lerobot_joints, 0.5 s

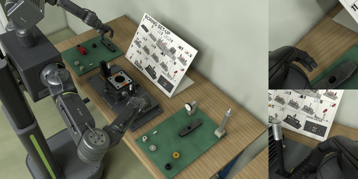R joints 94 103 -117 127 83 -27 32, 388 -321 97, 0 49 -87, 100 -1 0, 24, tips 12 20 104, 20 57 106, 5 57 105, -8 36 47, -18 35 43. L joints 101 50 -125 105 48 -46 79, 563 227 69, 0 0 -100, -100 -1 0, 44, tips 13 -11 105, 20 -68 106, 6 -68 105, -8 -34 56, -18 -32 50. Torso joints 706. Base. Camera -137 -958 1162, 40 51 -76, 79 -61 0
{"right_j1.pos": 94.4, "right_j2.pos": 102.6, "right_j3.pos": -117.2, "right_j4.pos": 126.9, "right_j5.pos": 83.3, "right_j6.pos": -27.1, "right_j7.pos": 31.5, "right_grip.pos": 30, "right_thumb_x.pos": 12.5, "right_thumb_y.pos": 20.4, "right_thumb_z.pos": 104.4, "right_index_x.pos": 20.3, "right_index_y.pos": 57.1, "right_index_z.pos": 105.6, "right_middle_x.pos": 5.4, "right_middle_y.pos": 57.3, "right_middle_z.pos": 105.3, "right_ring_x.pos": -8.2, "right_ring_y.pos": 36.1, "right_ring_z.pos": 46.9, "right_little_x.pos": -18.4, "right_little_y.pos": 34.8, "right_little_z.pos": 42.6, "left_j1.pos": 101.1, "left_j2.pos": 49.6, "left_j3.pos": -125.5, "left_j4.pos": 105.0, "left_j5.pos": 48.3, "left_j6.pos": -46.3, "left_j7.pos": 79.1, "left_grip.pos": 55, "left_thumb_x.pos": 12.6, "left_thumb_y.pos": -10.8, "left_thumb_z.pos": 104.6, "left_index_x.pos": 19.7, "left_index_y.pos": -67.6, "left_index_z.pos": 105.6, "left_middle_x.pos": 5.7, "left_middle_y.pos": -67.7, "left_middle_z.pos": 105.3, "left_ring_x.pos": -8.0, "left_ring_y.pos": -34.1, "left_ring_z.pos": 55.7, "left_little_x.pos": -17.7, "left_little_y.pos": -32.3, "left_little_z.pos": 50.0, "t1.pos": 706.3, "forward.pos": 0.0, "left.pos": 0.0, "turn_left.pos": 0.0}

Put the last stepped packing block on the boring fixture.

{"right_j1.pos": 94.0, "right_j2.pos": 101.9, "right_j3.pos": -117.6, "right_j4.pos": 126.4, "right_j5.pos": 83.8, "right_j6.pos": -26.4, "right_j7.pos": 30.8, "right_grip.pos": 32, "right_thumb_x.pos": 12.4, "right_thumb_y.pos": 18.7, "right_thumb_z.pos": 104.5, "right_index_x.pos": 20.0, "right_index_y.pos": 58.7, "right_index_z.pos": 105.7, "right_middle_x.pos": 5.5, "right_middle_y.pos": 58.9, "right_middle_z.pos": 105.3, "right_ring_x.pos": -8.2, "right_ring_y.pos": 36.2, "right_ring_z.pos": 46.8, "right_little_x.pos": -18.1, "right_little_y.pos": 34.8, "right_little_z.pos": 42.5, "left_j1.pos": 95.6, "left_j2.pos": 47.9, "left_j3.pos": -125.0, "left_j4.pos": 101.8, "left_j5.pos": 43.3, "left_j6.pos": -44.2, "left_j7.pos": 82.3, "left_grip.pos": 54, "left_thumb_x.pos": 12.6, "left_thumb_y.pos": -12.3, "left_thumb_z.pos": 104.6, "left_index_x.pos": 19.7, "left_index_y.pos": -66.2, "left_index_z.pos": 105.6, "left_middle_x.pos": 5.7, "left_middle_y.pos": -66.2, "left_middle_z.pos": 105.3, "left_ring_x.pos": -8.0, "left_ring_y.pos": -34.2, "left_ring_z.pos": 55.8, "left_little_x.pos": -17.5, "left_little_y.pos": -32.3, "left_little_z.pos": 50.1, "t1.pos": 706.4, "forward.pos": 0.0, "left.pos": 0.1, "turn_left.pos": 0.0}
